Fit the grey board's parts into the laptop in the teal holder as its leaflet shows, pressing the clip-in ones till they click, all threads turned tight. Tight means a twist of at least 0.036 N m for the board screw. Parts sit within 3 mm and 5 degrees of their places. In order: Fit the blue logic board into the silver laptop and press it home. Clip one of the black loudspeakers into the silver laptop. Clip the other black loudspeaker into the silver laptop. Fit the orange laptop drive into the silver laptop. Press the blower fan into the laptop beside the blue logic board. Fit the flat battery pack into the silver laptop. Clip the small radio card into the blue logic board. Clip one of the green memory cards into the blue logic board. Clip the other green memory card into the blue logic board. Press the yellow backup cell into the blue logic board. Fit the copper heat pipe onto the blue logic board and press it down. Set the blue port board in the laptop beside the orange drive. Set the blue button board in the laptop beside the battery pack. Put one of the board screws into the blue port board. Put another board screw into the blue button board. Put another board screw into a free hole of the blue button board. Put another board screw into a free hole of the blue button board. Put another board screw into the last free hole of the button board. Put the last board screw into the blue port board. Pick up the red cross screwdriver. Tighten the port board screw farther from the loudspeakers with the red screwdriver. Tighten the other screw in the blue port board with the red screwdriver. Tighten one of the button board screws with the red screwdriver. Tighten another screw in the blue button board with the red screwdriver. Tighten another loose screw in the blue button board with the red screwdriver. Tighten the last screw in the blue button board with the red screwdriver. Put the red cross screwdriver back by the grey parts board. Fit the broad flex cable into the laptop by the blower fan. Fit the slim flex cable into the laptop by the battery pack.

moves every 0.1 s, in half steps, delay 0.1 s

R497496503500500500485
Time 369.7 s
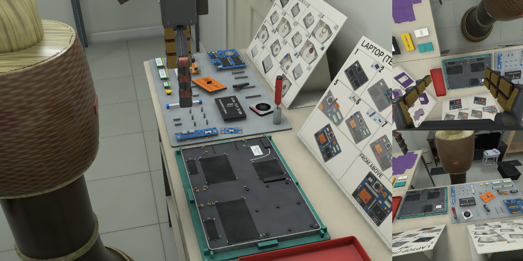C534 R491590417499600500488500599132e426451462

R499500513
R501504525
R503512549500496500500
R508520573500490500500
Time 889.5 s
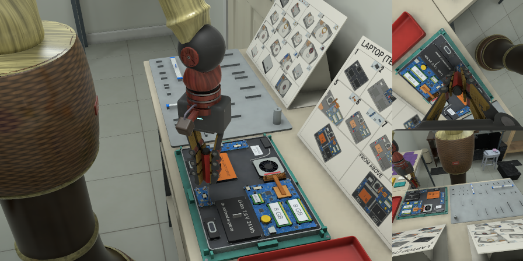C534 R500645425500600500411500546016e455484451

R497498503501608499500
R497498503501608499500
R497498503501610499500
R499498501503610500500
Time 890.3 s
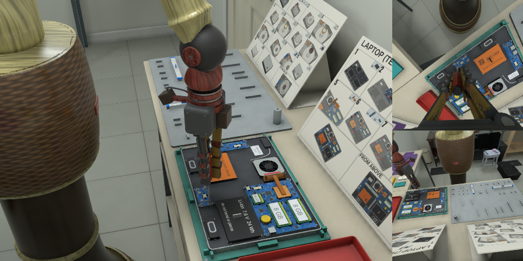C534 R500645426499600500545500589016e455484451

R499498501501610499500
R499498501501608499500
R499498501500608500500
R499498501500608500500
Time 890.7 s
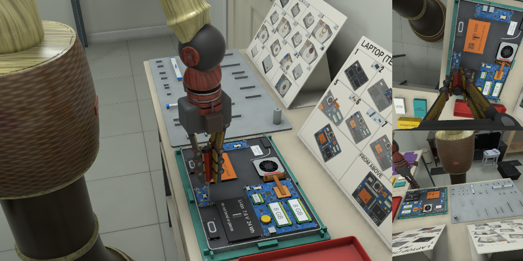C534 R500645426500600500595500531016e455484451

R499498501500610500500
R499498501501610499500
R499498501501608499500
R499498501500608500500
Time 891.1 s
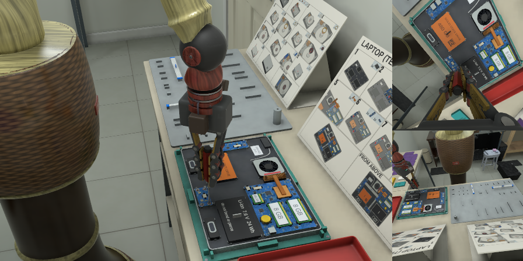C534 R501645426500600500589500455016e455484451

R499498501500608500500
R499498501500610500500
R496498502501610499500
R496496502500602500500
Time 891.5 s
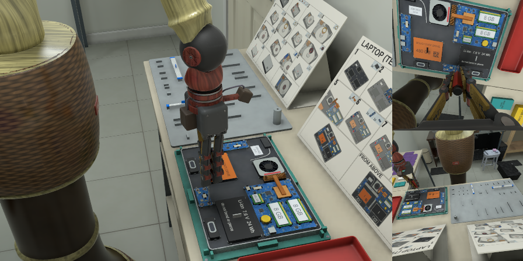C534 R501645425500600500532500405016e455485451

R497490503500566500500
R497484503500518500500
R497484503500460500500
R499490501500416500500
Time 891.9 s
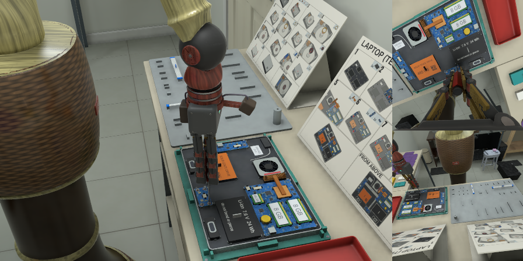C534 R501644426500600500486500401016e454484452

R499496501500394500500
R499496501499392499500
R497496503499392499500
R497496503499392499500
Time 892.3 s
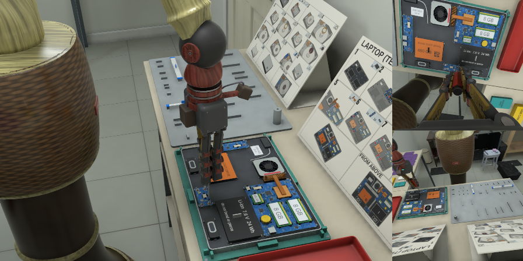C534 R501644426500600500550500414016e454483452

R497496503499390501500
R497496503499390501500
R497496503500390500500
R496498502500392500500
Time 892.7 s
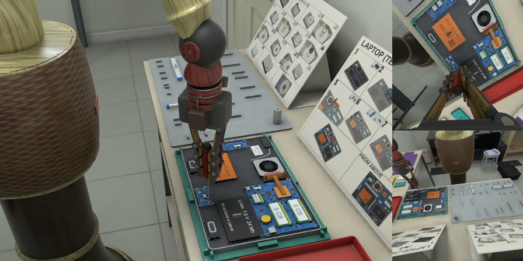C534 R501644426500600500597500474016e454483452

R497496500500392500500
R497496500500390500500
R496496502499390499500
R496496502499390499500
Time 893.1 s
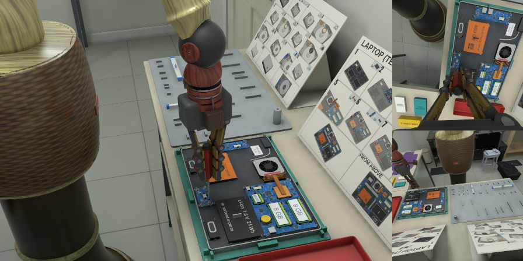C534 R501644426500600500587500550016e454483452

R497496503497390500500
R499496501499390501500
R497498500499390501500
R497496500500392500500
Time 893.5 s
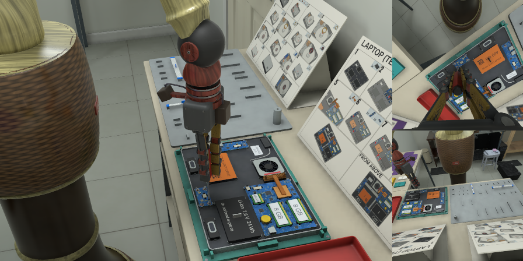C534 R500644426500600500526500597016e454483452

R497496500499392499500
R497496500499390499500
R496496502500390500500
R499496501499390501500
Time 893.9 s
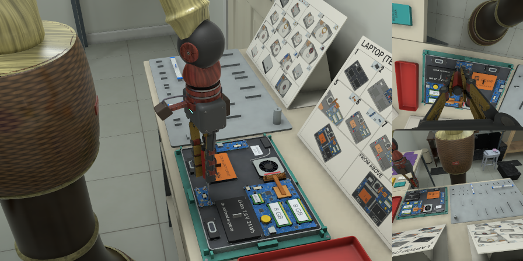C534 R500644425500600500450501587016e454483452

R500496500497390500500
R499496501499398499500
R497496503500434500500
hold
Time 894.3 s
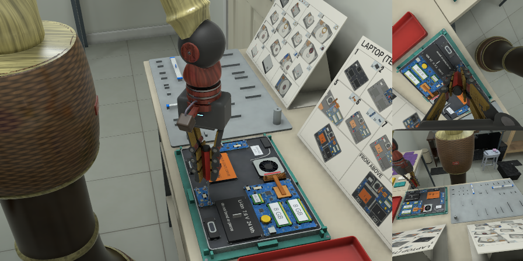C534 R500644425500600499404500527016e454483452

R499496501500496500500
R499496501
hold
hold
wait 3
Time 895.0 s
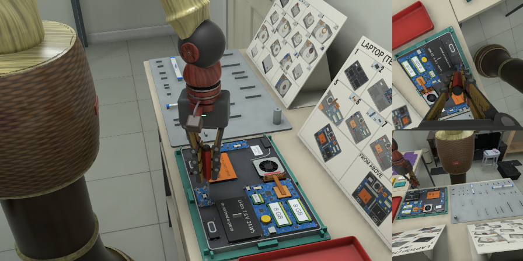C534 R500644425500600500401500516016e454483452

hold
R499502501
R499506501
R497506503
R499502501
R497498500
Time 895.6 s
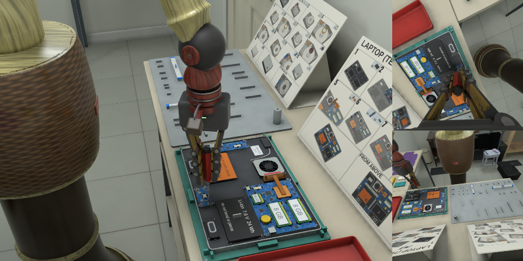C534 R500645425500600500401500516016e454484451

hold
R499496501
R499496504
hold
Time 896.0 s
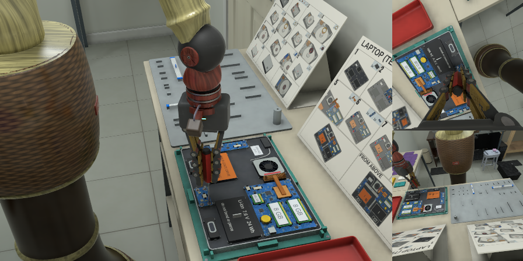C534 R500645425500600500401500516016e454484451

R494496503
R496498502
R497500500501506499500
R499498501500542500500
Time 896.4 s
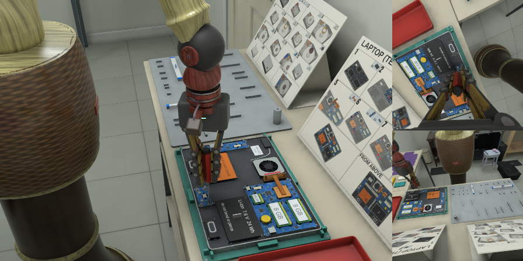C534 R500645425501600499401501516016e454484451

R497498503500584500500
R497498503500606500500
R497498503501610499500
R497498503503610500500
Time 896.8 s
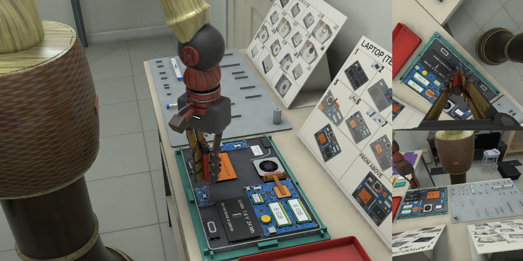C534 R500646426500600499421501561016e455484452

R497498503503610500500
R497498503501610499500
R497498503500610500500
R497498503500610500500
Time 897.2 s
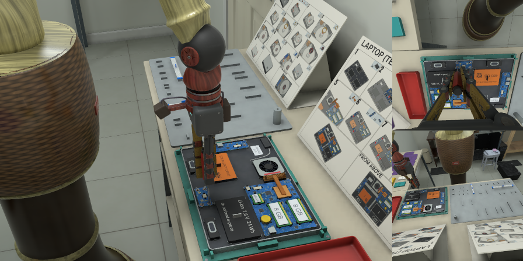C534 R500646426500600500487500599016e455484451

R499498501501610499500
R497498503501608499500
R499498501501610499500
R499498501501610499500
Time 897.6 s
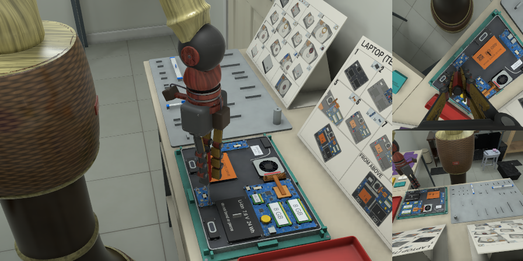C534 R500646426500600499561500579016e455484452

R499498501501610499500
R499498501500610500500
R500498503500610500500
R499498501501610499500
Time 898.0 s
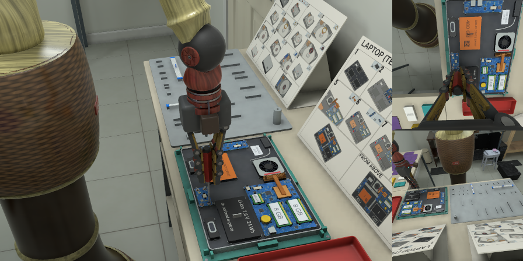C534 R501646426500600500599500512016e455484451

R499498501501610499500
R499498501501610499500
R499498501500608500500
R497498503500608500500
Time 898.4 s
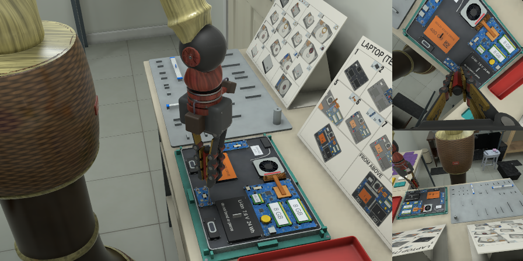C534 R501646426500600500579500438016e455485451

R497498503501610499500
R497498503501610499500
R499496501501604499500
R499490501500566500500
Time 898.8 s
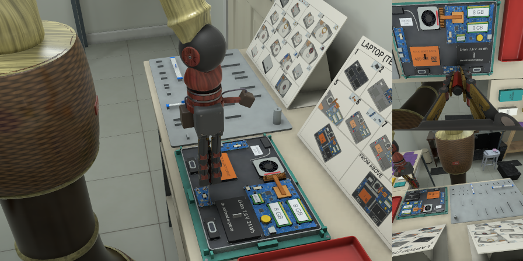C534 R501646425500600500512500401016e455484451

R497484503500518500500
R497484503500460500500
R496490502500418500500
R499496501500396500500
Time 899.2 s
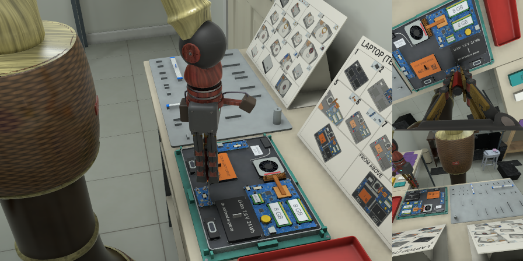C534 R501644426500600500495500400016e454483452

R499496501500392500500
R499496501500390500500
R497496503499390499500
R497496503499390499500
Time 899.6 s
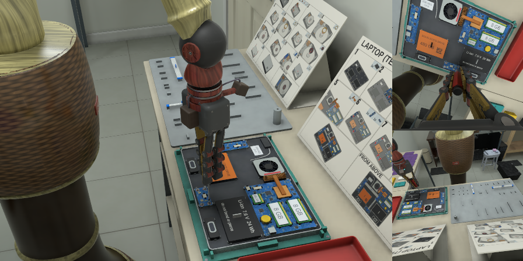C534 R501644426500600500565500424016e454483452

R497496503500392500500
R497496503500392500500
R497498500500390500500
R497496500497390500500
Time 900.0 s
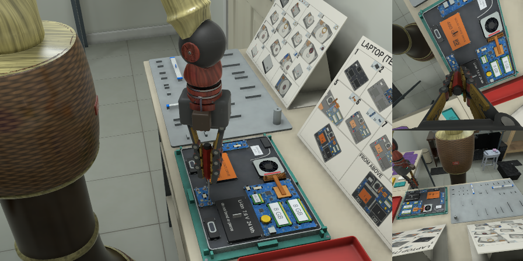C534 R501644426500600500600500492016e454483452

R496496502497390500500
R497496503500390500500
R497496503500390500500
R497496500500392500500
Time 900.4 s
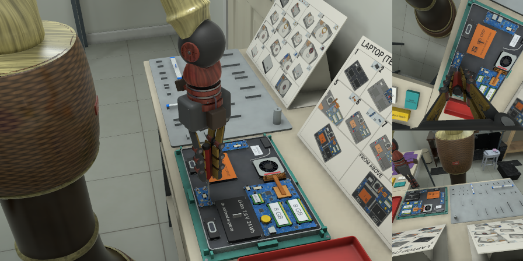C534 R500644426500600500576500565016e454483452

R497496500497392500500
R497496500497390500500
R497496503500390500500
R497496503500390500500
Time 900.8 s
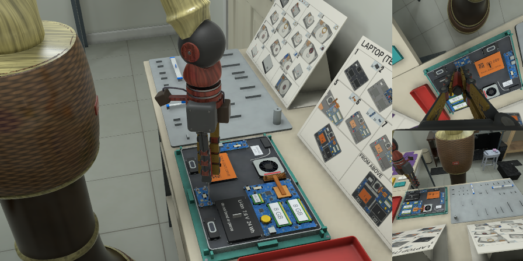C534 R500644426500600499508501600016e454483452

R497498500500390500500
R497496500499390499500
R499496501499392499500
R499496501497392500500
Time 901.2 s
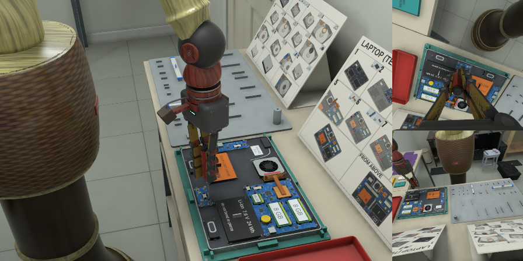C534 R500644426500600500435500576016e454483452

R499496501499398501500
R499496501500434500500
R499496501500474500500
hold
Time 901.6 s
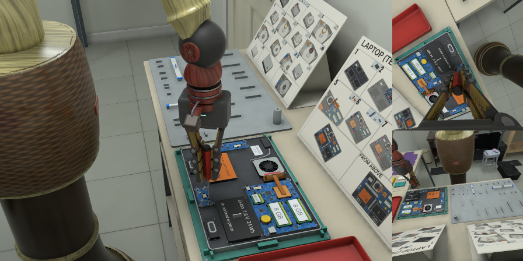C534 R501644425500600500402500520016e454483452

hold
hold
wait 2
R497496500500498500500
hold
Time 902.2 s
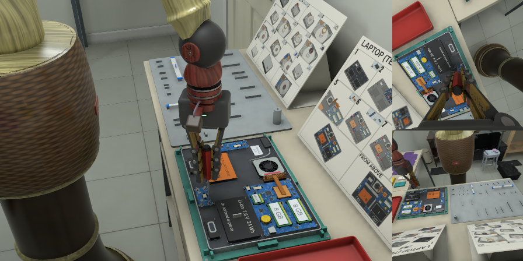C534 R500644425500600500402500518016e454483452

hold
R497500503
R499506501
R499506501
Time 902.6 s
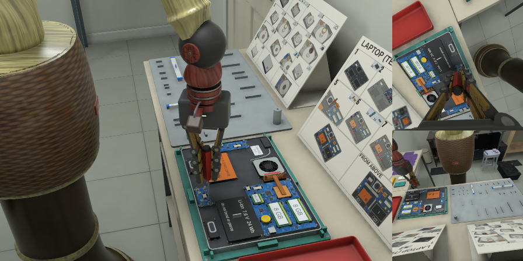C534 R500644425500600500401500517016e454483452

R499502501
R497498500
R499498499
R499496501
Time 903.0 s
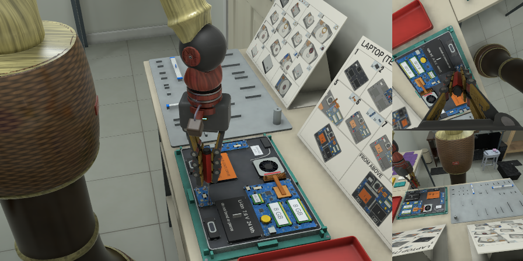C534 R500645425500600500401500517016e455484451

R499496504
R497496506499500499500
R494498503
hold
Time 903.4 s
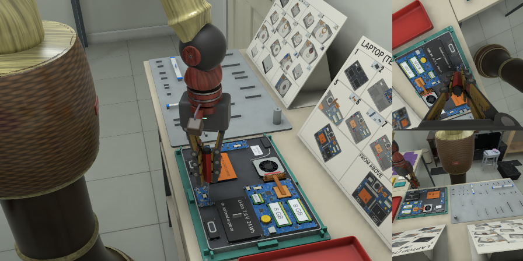C534 R500645425500600499401500517016e455484452

R497500500501506499500
R499498501500540500500
R499498501500580500500
R499498501500602500500
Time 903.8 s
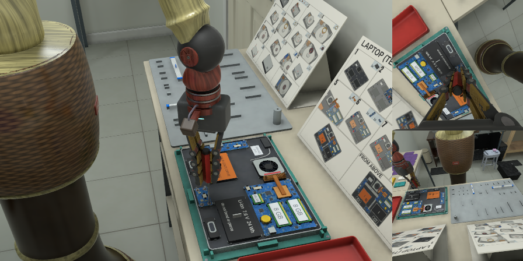C534 R500646425500600499406500535016e454484451

R499498501501608499500
R497498503501610499500
R497498503501610499500
R497498503501610499500
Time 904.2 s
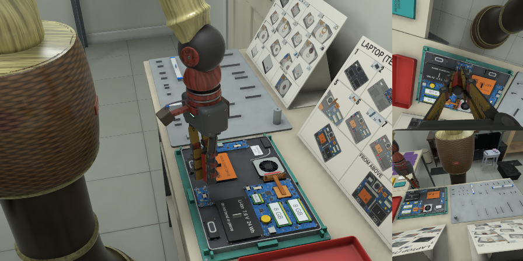C534 R500646425500600500458501591016e455484451

R499498501501610499500
R499498501500610500500
R500498503500608500500
R499498501501608499500
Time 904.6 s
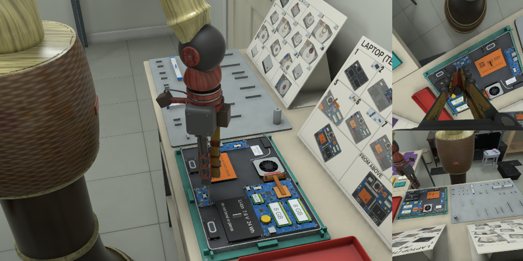C534 R500646426500600500534501594016e455484451

R499498501501610499500
R499498501501610499500
R500498503499608499500
R497498503499608499500
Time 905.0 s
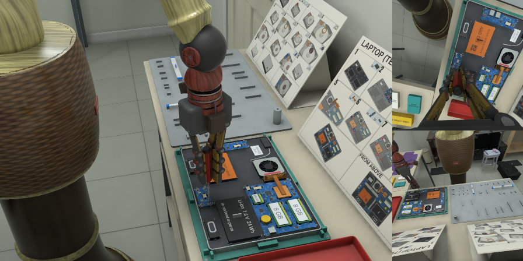C534 R501646426500600500591500543016e455485451

R499498501500610497500
R499498501501610499500
R499498501501610499500
R499498501500610500500
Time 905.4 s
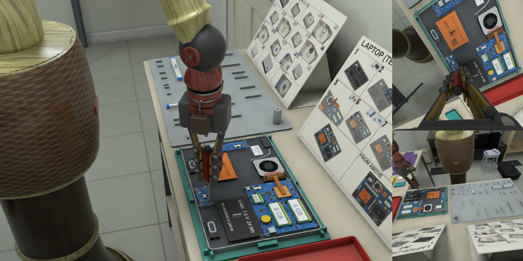C534 R501646426500600500594500466016e455485451

R499498501501610499500
R499498501501608499500
R499498501500608497500
R499498501500608500500
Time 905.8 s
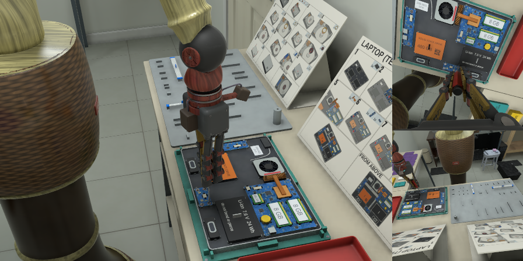C534 R501646425500600500543500410016e455485451

R499496501500604500500
R499490501500570500500
R497484503500526497500
R497484503500466497500
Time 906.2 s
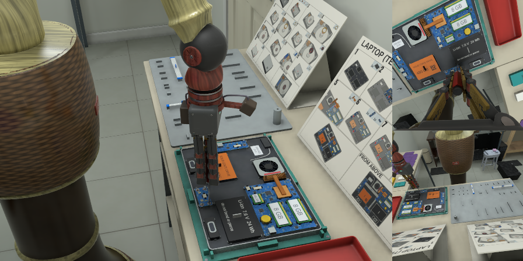C534 R501645425500600500485500401016e455484451

R496490502500420500500
R497494503499396501500
R499496501499392501500
R499498501500390500500
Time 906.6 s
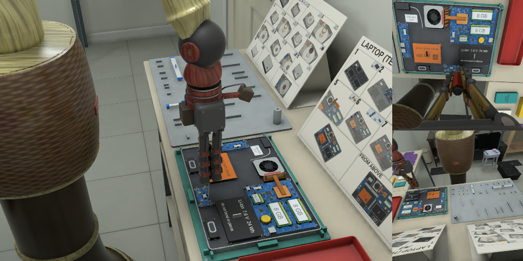C534 R501644426500600500539500408016e454483452

R497496503500390500500
R497496503500392500500
R497496503499392499500
R497496503500390500500
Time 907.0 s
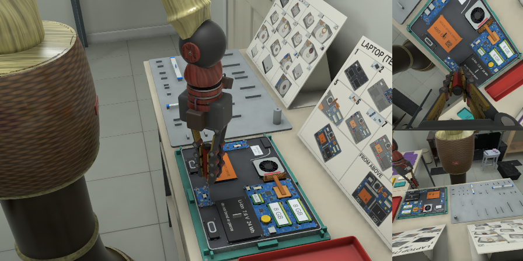C534 R501644426500600500593500462016e454483452

R496496502499390501500
R496496502499390501500
R496498502499390499500
R497496503500392500500
